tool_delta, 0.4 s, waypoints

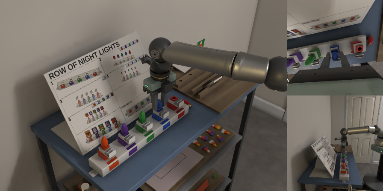R 52 745 925, 0 100 0, 77 0 64, 30. Base. Camera 1703, 0 61 80, 100 0 0

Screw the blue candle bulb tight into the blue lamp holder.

R500500499500500394500 B500500500
